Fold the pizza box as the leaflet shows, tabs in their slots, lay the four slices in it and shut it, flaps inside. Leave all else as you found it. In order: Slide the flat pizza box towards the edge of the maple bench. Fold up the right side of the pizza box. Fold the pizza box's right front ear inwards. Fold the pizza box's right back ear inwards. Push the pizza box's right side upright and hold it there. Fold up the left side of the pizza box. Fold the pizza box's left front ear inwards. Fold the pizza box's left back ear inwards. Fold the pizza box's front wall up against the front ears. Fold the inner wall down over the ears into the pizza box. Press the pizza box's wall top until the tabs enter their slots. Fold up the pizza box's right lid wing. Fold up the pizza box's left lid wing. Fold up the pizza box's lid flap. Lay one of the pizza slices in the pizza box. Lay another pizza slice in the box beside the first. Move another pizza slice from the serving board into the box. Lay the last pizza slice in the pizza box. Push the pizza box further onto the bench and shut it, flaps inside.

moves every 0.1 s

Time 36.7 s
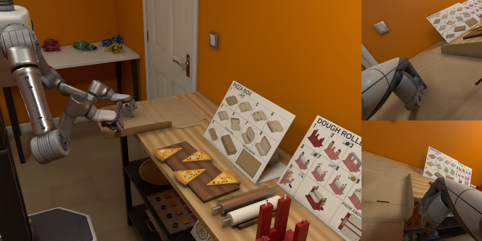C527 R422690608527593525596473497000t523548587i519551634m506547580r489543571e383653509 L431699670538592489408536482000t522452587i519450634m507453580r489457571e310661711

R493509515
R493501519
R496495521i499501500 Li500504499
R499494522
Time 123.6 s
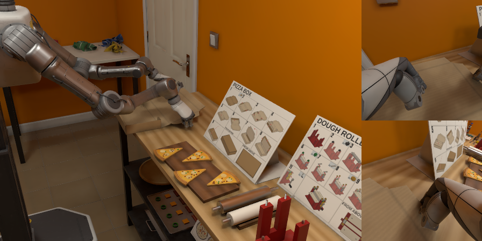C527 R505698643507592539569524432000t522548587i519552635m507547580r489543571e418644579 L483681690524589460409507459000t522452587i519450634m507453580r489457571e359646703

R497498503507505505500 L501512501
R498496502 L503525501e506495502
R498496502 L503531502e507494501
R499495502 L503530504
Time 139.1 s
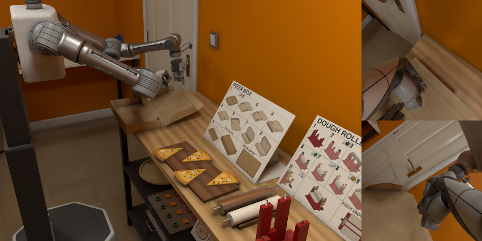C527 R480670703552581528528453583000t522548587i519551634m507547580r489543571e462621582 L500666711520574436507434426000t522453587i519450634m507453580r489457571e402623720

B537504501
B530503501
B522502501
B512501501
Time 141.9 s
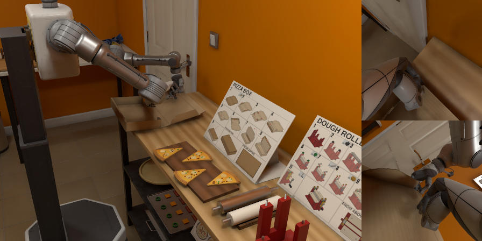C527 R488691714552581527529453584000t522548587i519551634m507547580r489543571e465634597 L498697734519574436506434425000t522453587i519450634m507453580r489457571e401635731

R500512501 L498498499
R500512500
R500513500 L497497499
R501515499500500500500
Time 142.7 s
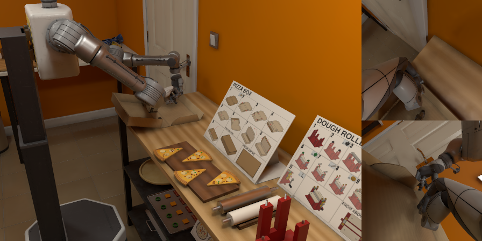C527 R489698715553580528528452583000t522548587i519552635m507547580r489543571e461637598 L497697733519574436506434425000t522453587i518442636m507453580r489457571e400636732

R501510500 L491487494
L490489492i501510497
L488492492i501510497
L487496491i502512496
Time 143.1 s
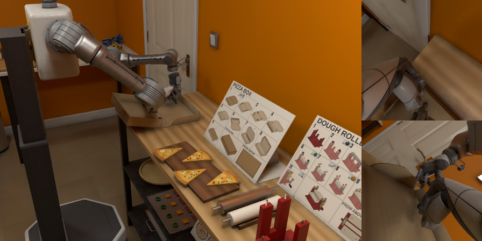C527 R488698715553580528528452583000t522548587i518552635m507547580r489543571e461638598 L494693731520574436506434425000t522453587i517439637m507453580r489457571e395639734

L486499491i502514496
L487502492i502514495
Li501508497
Ri500499500 L497503498
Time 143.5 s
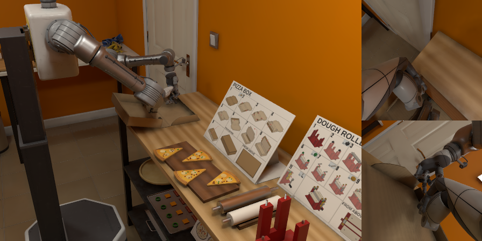C527 R488698715553580528528452583000t522548587i518553635m507547580r489543571e461638598 L490693728520574436506434425000t522453587i520455632m507453580r489457571e391642735

Li501504498
Li500499500
hold
Li499500500
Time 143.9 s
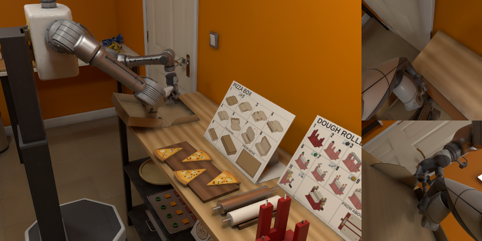C527 R488698715553580528528452583000t522548587i518552635m507547580r489543571e461638598 L490693728520574436506434425000t522453587i520457631m507453580r489457571e392641735

Li499498501m500499501
Li499497501
L500501500i499496502
L505500508i499495502
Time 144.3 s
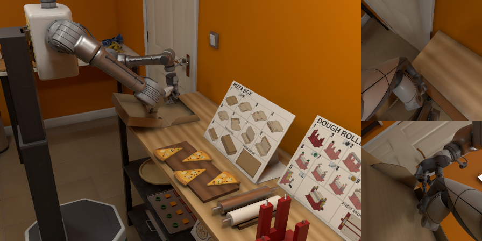C527 R488698715553580528528452583000t522548587i518552635m507547580r489543571e461638598 L490693729520574436506434425000t522453587i520456631m507453580r489457571e392641735

L511498518i498494503
L512495525501501500500i498494502
L509492527504502500500
L503489527506502500500i498495502
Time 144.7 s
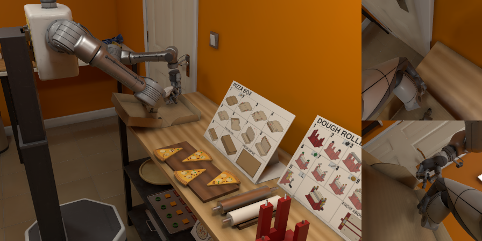C527 R489698715553580528528452583000t522548587i518552635m507547580r489543571e461638598 L494690738518576438504436423000t522453587i519451634m507452581r489457571e397636736

R501508500 L498487526508503500500i499497501
R498497499 L491486523510506499500
R494484497 L485484521511509498500
R491472497i500499499e511487494 L476484516511512497500e473502524
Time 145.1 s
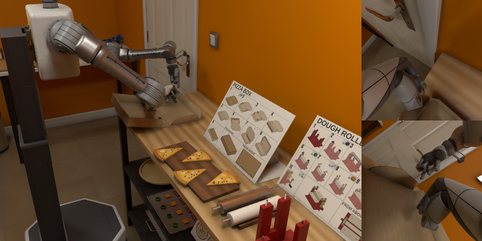C527 R488695714552581527529453584000t522548587i519551634m507547580r489543571e462637597 L490685749514584448496448415000t522453587i518448635m507452581r489457571e393634742

R489466494e513484493 L468483511511514495500
R486467490499499501500e514483491 L464484508510515494500
R485470486497498503500e515481488 L464486507510515495500
R483475476495496507500i500502501e518476480 L466487508510516495500
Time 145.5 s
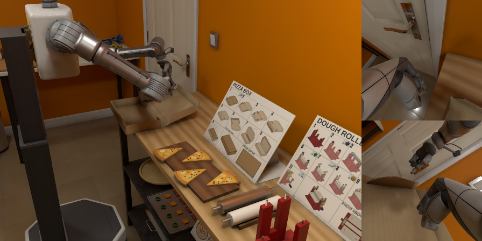C527 R482682710549583526528456585000t522547587i519549634m507547580r489543571e468630592 L475679753511591460473463411000t522453587i518448635m507452581r489457571e376637753

R481479467492494511500e521469474 L467487508510516495500
R479483461490493513500e522465471 L466487507509516495500
R478485460490493514500e520462472 L465486507509516495500
R477487460490492514500e518460474 L464486507510516495500
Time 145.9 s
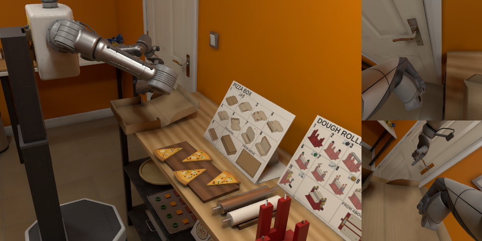C527 R473676694531593519525472593000t522548587i519551634m507547580r489543571e477617580 L462673757510595471451479415000t522453587i518448635m507452581r489457571e358636761

R477487461490492515500 L465486508510515494500
R478487460489492515500 L465488508510515494500
R478487460489492515500 L465487508510516495500
R478487460489493514500 L465487508510516495500
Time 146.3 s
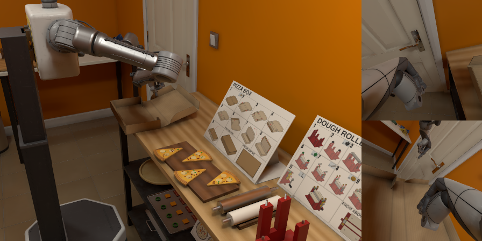C527 R463671677511599508518491598000t522548587i519551634m507547580r489543571e482600570 L447668761512598484432496427000t522452587i518448635m507452581r489457571e339631768

R479489463490493513500e508454486 L467487507509514495500
R487493476493495509500e505468493 L479492504505509497500
R495497490e502486500
R500500498499500502500e501496502 L500500500
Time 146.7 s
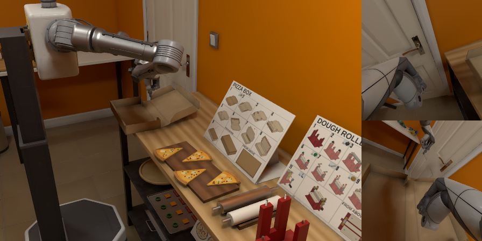C527 R457668669501600500513500599000t522548587i519551634m507547580r489543571e484588565 L440665763514598489424504435000t522453587i518448635m507452581r489457571e326625770

L501500499500500500500
hold
hold
hold
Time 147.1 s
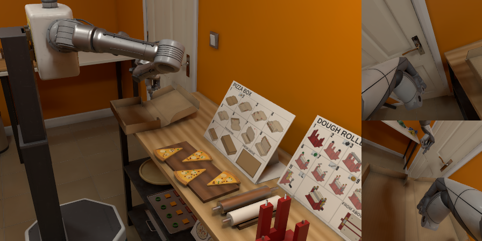C527 R458669669500600500513500599000t522548587i519551634m507547580r489543571e484588565 L440665763514598489424504435000t522453587i518448635m507452581r489457571e326626771

L499499499
hold
hold
hold
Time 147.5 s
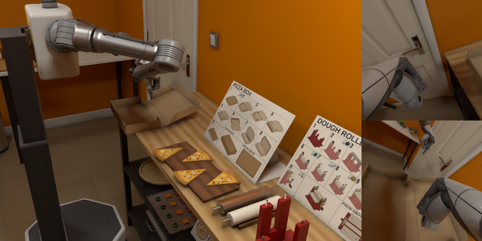C527 R458669669500600500513500599000t522548587i519551634m507547580r489543571e484588566 L440665763514598489424504435000t522453587i518448635m507452581r489457571e326626771

R499499499 L500499498
hold
hold
Rt500500502i499504501m500500501
Rt498499519i499518504m499501512
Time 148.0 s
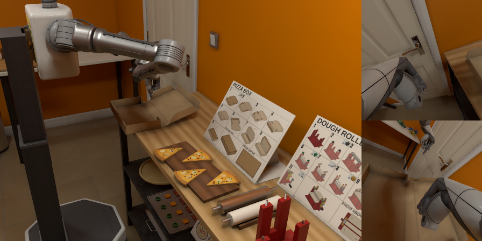C527 R458669669500600500513500599000t522548588i519552635m507547581r489543571e484588566 L441665763514598489424504435000t522453587i518448635m507452581r489457571e327626770

Rt493481541i501540505m498511534
Rt489457544i504551502m499541550
Rt489446527i504543498m501562541
Rt493459507i506522497m502554520
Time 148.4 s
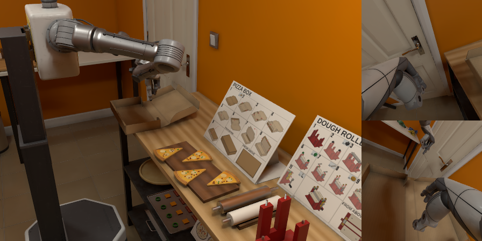C527 R458669669500600500513500599081t511502635i522604637m506594635r489543571e484588566 L441665763514598489424504435000t522453587i518448635m507452581r489457571e327626770

Rt497481499i504512497m502526504
Rm500510499
Rt500498500m500504500
Rt500499500 B500496500
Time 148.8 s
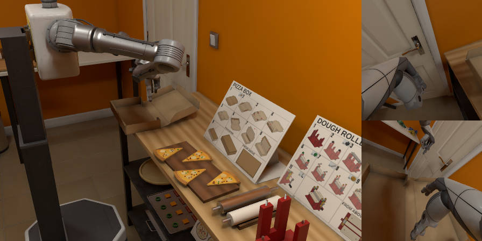C527 R458669669500600500513500599104t509491633i525612635m507612635r489543571e484588566 L441665763514598489424504435000t522453587i518448635m507452581r489457571e327626770

Rm500501500 B499485500
Rt500499500 B499470500
B498456501
B498446501
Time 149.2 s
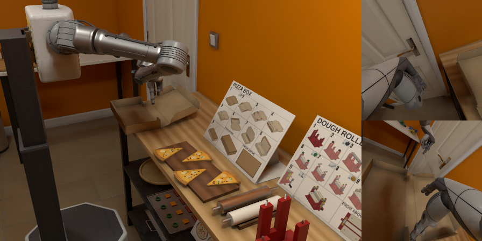C527 R463669657500600500513500599104t509490633i525612635m507613635r489543571e488588555 L446666751515598489424504435000t522453587i518448635m507452581r489457571e331626760

B498442500
B498445500
B498454500
B499467500
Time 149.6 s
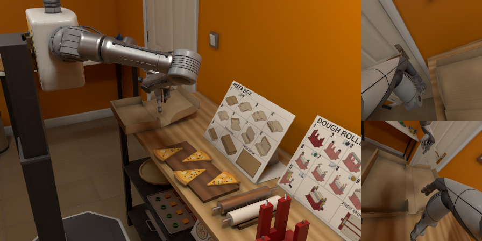C527 R472669636500600501513499599104t509490633i525612635m507613635r489543571e497588535 L455665729514598489424504435000t522453587i518448635m507452581r489457571e340626740

B499483500
hold
hold
hold
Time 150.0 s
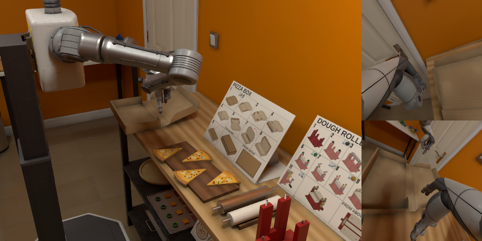C527 R472668635500600500513500599104t509490633i525612635m507613635r489543571e499588532 L455666729514598489425504434000t522453587i518448635m507452581r489457571e341626736

hold
hold
R508482502497503507500t500502501i500498501m500497500
R515466507494505514500t501506501i500494501m500494500
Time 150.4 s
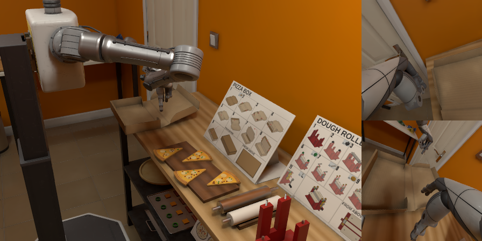C527 R475664635494600498515503599104t509491633i525611635m507611635r489543571e500585532 L455665728514598489424504435000t522453587i518448635m507452581r489457571e341626736

R520458504493503517500t501509500i500491500m500491500
R522460495495500517500t501505500i500496500m500495500
R520467484498496515500t501503499i500498499m500495500
R519477475501494511500t500502500m500498500
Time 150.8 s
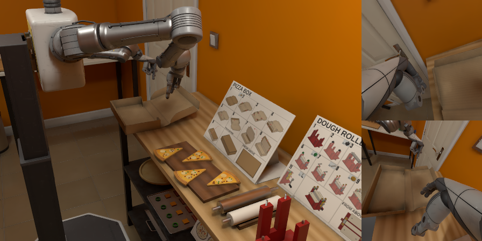C527 R482650632472596491511512599089t510499633i525604635m507603635r489543571e499555536 L455666729514598489425504435000t522453587i518448635m507452581r489457571e341626736

R517485471503493508500t500501500i501500500m500499500e493477488
R515492464504489506500t500501500i500498500m500499500e495511463
R512500452506485505500t500501500e494534449
R508509445507483503500e490538446
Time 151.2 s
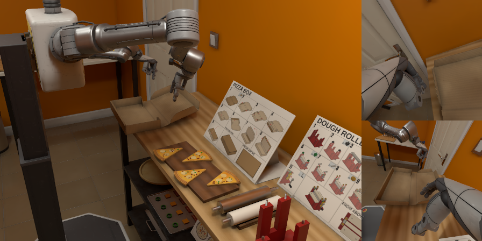C527 R488648617466594494494505600086t510500634i525602635m507602635r489543571e496554523 L455666728514598489424504435000t522452587i518448635m507452581r489457571e341626736

R504517443508483500500e487533452
R499524446507484497500e486527460
R496528449507485495500e486521467
R492533453506486493500e486519471
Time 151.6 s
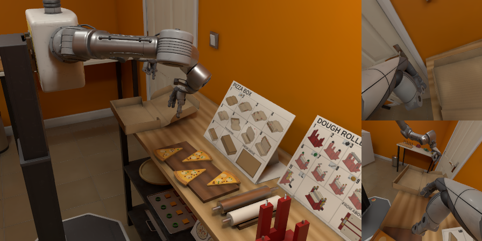C527 R489658595472596497472495596086t510500634i525602635m507602635r489543571e490565504 L455665728514598489425504435000t522453587i518448635m507452581r489457571e341626736

R490536456505488491500
R487539459504490490500
R484541461504492489500
R481542465503494487500
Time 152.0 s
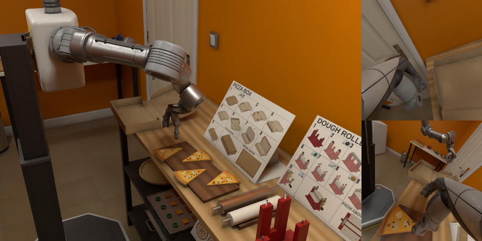C527 R484676578487599501459494591086t510500634i525602635m507602635r489543571e484572493 L455665728514598489424504435000t522453587i518448635m507452581r489457571e341626736

R479543469502495486500e491509488
R484530479502497490500
R492513491
hold
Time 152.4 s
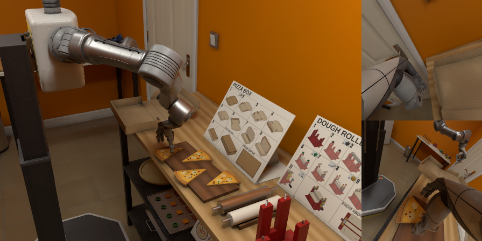C527 R480686571498600503455497589086t510500634i525602635m507602635r489543571e481574489 L455665728514598489425504435000t522453587i518448635m507452581r489457571e341626736

R499499501
hold
R498504499499498499500
R496512498499496499500
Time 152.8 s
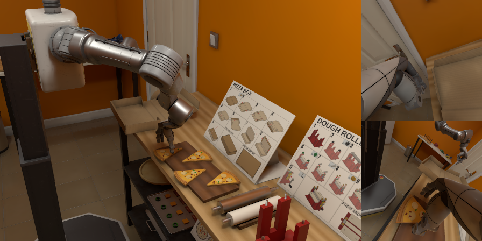C527 R480687571499600502453498588086t510500634i525602635m507602635r489543571e481575489 L455665728514598489425504435000t522453587i518448635m507452581r489457571e341626736

R497515499
R498512500
R499510500
R499509500
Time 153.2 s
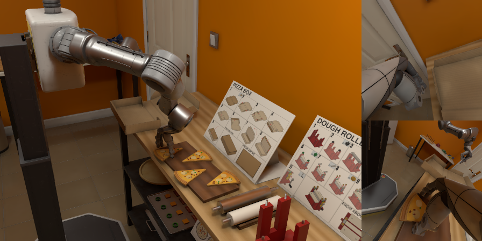C527 R479693571499600502452498588086t510500634i525602635m507602635r489543571e482579491 L455665728514598489425504435000t522453587i518448635m507452581r489457571e341626736

R498506500
hold
R499500499
Rt500502500i500499500m500499500
Rt501505500i500495500m500496500
Rt501508500i500492500m500492500
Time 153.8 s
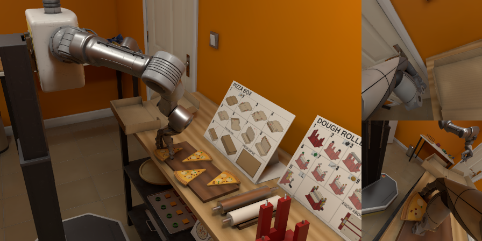C527 R479694571499600502452498588083t511501634i525600635m507601635r489543571e482580491 L455665728514598489425504435000t522452587i518448635m507452581r489457571e341626736

Rt502511500i500490500m500490500
Rt502512500i500489500m500489500
Rt501507501i500489500m500489500
Rt500500501i500501500m500489500
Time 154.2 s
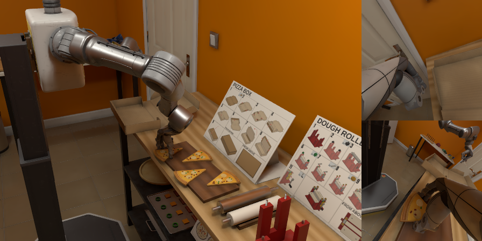C527 R479694571499600502452498588066t512507634i526592635m507588635r489543571e482580491 L455665728514598489425504435000t522453587i518448635m507452581r489457571e341626736

Ri500501500m500489500
Rt500504500i500499500m500501500
Rt501510500i500496500m500501499r500500498
Rt501510500r500500497
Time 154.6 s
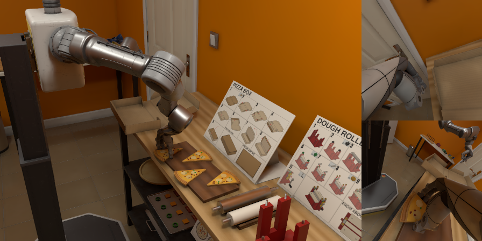C527 R479694571499600502452498588066t511506634i526591635m507586636r489543571e482580491 L455665728514598489425504435000t522452587i518448635m507452581r489457571e341626736

R499495500t501508500m500499499r500500497
R498489500t500507500m500498500r500500497
R498480501t500506500m500497500r500500497
R498473500t500506500i499496500r500500497
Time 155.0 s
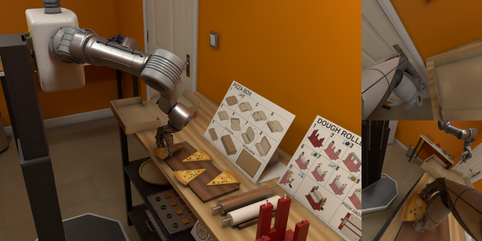C527 R479691571499600502452498588064t512509634i526591635m507586635r489543567e481577490 L455665728514598489425504435000t522453587i518448635m507452581r489457571e341626736

R499477500t500505500r500501498
hold
hold
R500499500t500506500i500496500r500501499
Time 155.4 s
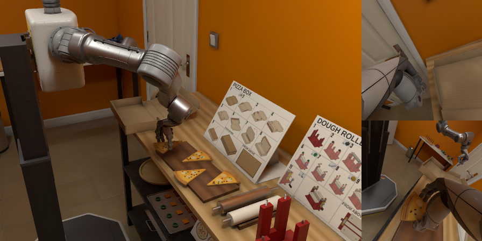C527 R479684571499600502452498588063t512509634i525591635m507585635r489544565e480574488 L455665728514598489425504435000t522453587i518448635m507452581r489457571e341626736

R499499501
R498497517498498504500e514503517
R497495539496497509500e527508536
R495494554494497510500t500506500m500497500e532513549 L499500501
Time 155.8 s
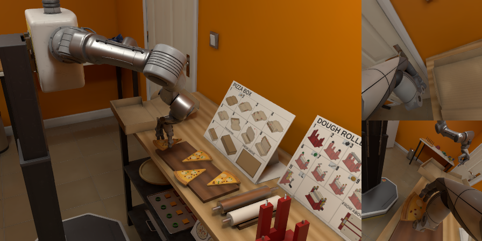C527 R478683578493600499450497587062t512509634i526590636m507585635r489545564e485575495 L455665728514598489425504434000t522453587i518448635m507452581r489457571e341626736

R491494558493498509500t500506500e530513553
R487494557494498508500t500506500e526512554
R483494554494498506500t500506500m500498499e522510554
R480494553495499504500t500506500e519506556
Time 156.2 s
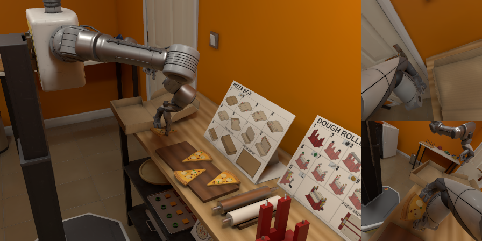C527 R473681602481598489448500585061t512510634i526590636m507584636r489545564e496580517 L455666728514598489425504435000t522453587i518448635m507452581r489457571e341625736

R478494552495500502500t499506500
R477494552495500500500t499506500
R475495551496501499500t499506500e508501558
R472496549497501498500t499505500e505498556
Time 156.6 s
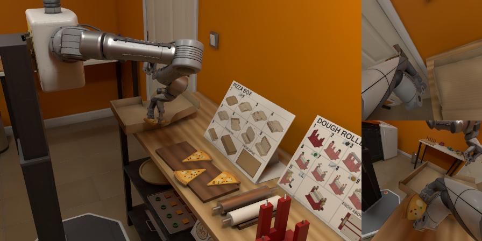C527 R464680623480596481448506585061t512510634i526590636m507584635r489545564e501581541 L455666728514598489425504434000t522453587i518448635m507452581r489457571e341626736

R471496548497501497500t499505500e501499557
R470496548498502496500t499505500e497502556
R469497547499502496500t499505500i500496500m500497500e494503553
R467498545500502495500t499505500e491509549
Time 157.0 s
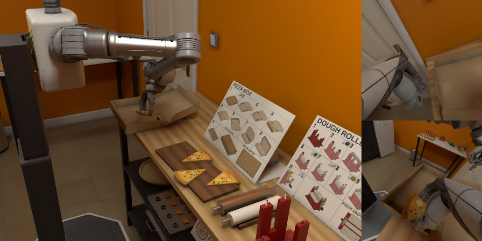C527 R451679644484596477450512586060t512510634i526590636m507584635r489545564e500580565 L455666729514598489425504435000t522452587i518448635m507452581r489457571e341626736

R467498545500503494500t499505499
R467499545501503494500t499506499
R466500544503503494500t499506499
R465501543505504493500t499506500i500497500
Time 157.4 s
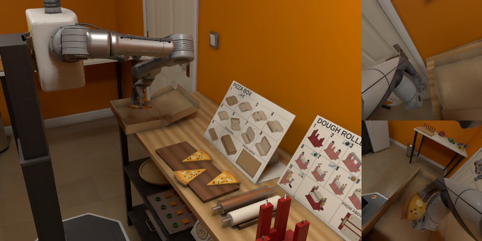C527 R438679663490597477454516587060t512511634i526589636m507584635r489545564e494587584 L455666729514598489425504434000t522453587i518448635m507452581r489457571e341626736

R465502543507504493500t498505500
R466505542510505494500t498505500
R467508540513505495500t498505500
R474518531514505496500t498505500
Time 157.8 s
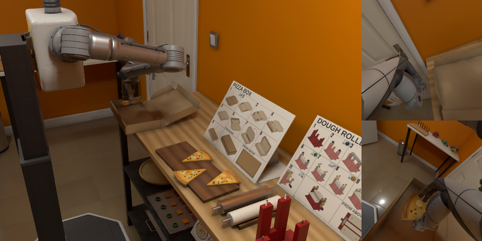C527 R423681681497599488461510592060t512510634i526589636m507584635r489545564e484602595 L455666729514598489425504434000t522453587i518448635m507452581r489457571e341626736

R483529521514504498500t498506500
R492531510510502499500t498506500
R498524502t498505499e489526494
R500518499t498505499e494513497
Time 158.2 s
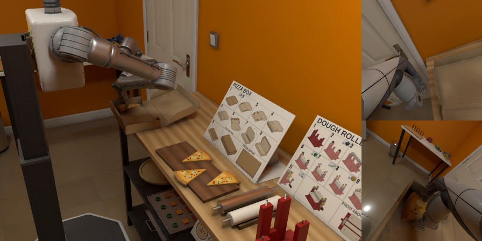C527 R418692688499600501464499593059t512511634i526589636m507584635r489545564e477619594 L455666728514598489425504435000t522453587i518448635m507452581r489457571e341626736

R501517498t498505499e494512497
R500512498t498507500i500496500m500497500e495509498
Rt498507500e498503499
Rt498507500m500497499
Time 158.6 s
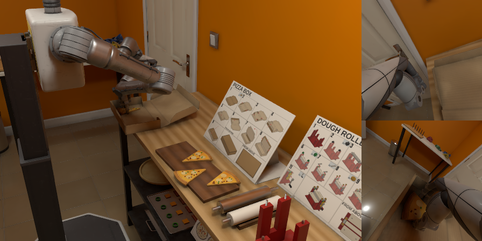C527 R419697688499600502464498593059t512511634i526588636m507583636r489545564e475622593 L455666729514598489425504435000t522453587i518448635m507452581r489457571e341626736

Rt498507500m500497499
Rt498507500
Rt498507499
Rt498507499
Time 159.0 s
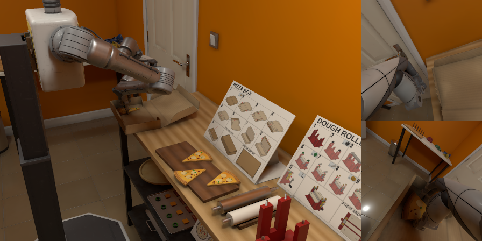C527 R419697688499600502464498593058t512511634i526588636m507583635r489545564e475622593 L455666728514598489425504435000t522453587i518448635m507452581r489457571e341626736

R500499498t498507499
Rt498506499
Rt498506500
Rt498506500
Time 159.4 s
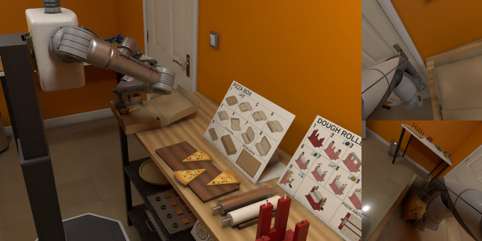C527 R419697688499600502464498593058t512511634i526588636m507583635r489545564e475622593 L455666728514598489425504435000t522453587i518448635m507452581r489457571e341626736

Rt498506500
Rt499504500i500498500m500498500
Rt500501500i500499500m500499500
Rt500499500i500501500m500501500
hold
Rt500499500i500502500m500502500
Rt500499500
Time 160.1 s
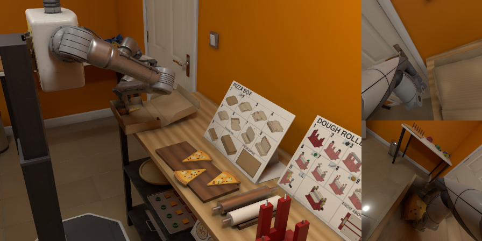C527 R419697688499600502464498593062t512509634i526590636m507585636r489545564e475622593 L455666728514598489425504435000t522452587i518448635m507452581r489457571e341626736

Rt499496500i500504500m500504500
Ri500505500m500507500r500499503
Ri499504500m500508500r500499505
Rt500500499i499501500r500499506
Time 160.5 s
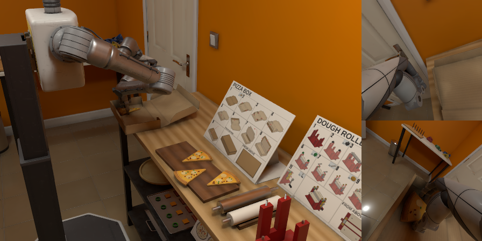C527 R419697688499600502464498593071t511506634i526594636m507592636r489544567e475622593 L455666728514598489425504435000t522452587i518448635m507452581r489457571e341626736

R500496499t500502500
R500486499r500499503
R499477498
R499473498r500500501
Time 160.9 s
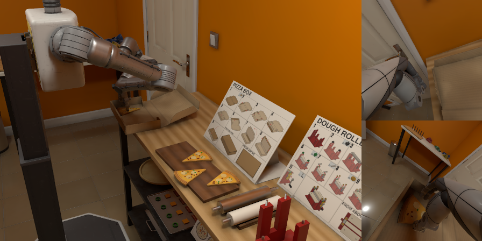C527 R419691688499600502464498593070t512508634i526594636m507593636r489543571e477620593 L455666729514598489425504435000t522453587i518448635m507452581r489457571e341626736

R504474495498500500500t500497500i500503500m500503500
R515479484492498499500t499494500i500506500m500507500e518459506
R527485473487497498500t499493500i500507500m500508500e523446504
R535489466487497498500e523447497
